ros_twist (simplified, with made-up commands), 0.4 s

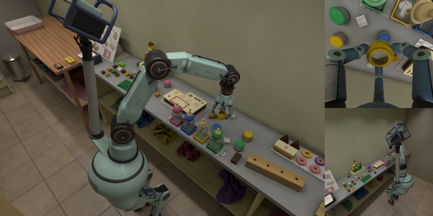R 432 -250 167, 0 0 -100, 8 100 0, 48, tips 0 -30 146, 29 17 146, -28 16 146. Base. Camera -340 -722 1001, 46 59 -67, 76 -65 -5

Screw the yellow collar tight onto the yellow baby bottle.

twist: {linear: {x: -0.173, y: 0.074, z: 0.079}, angular: {x: 0.00, y: -0.02, z: 1.54}}
gripper: {position: 0.033}
thumb: {thumb_x: 0.000, thumb_y: 0.000, thumb_z: 0.000}
index: {index_x: 0.000, index_y: 0.000, index_z: 0.000}
middle: {middle_x: 0.000, middle_y: 0.000, middle_z: 0.000}
cmd_vel: {linear: {x: 0.000, y: 0.000}, angular: {z: 0.000}}
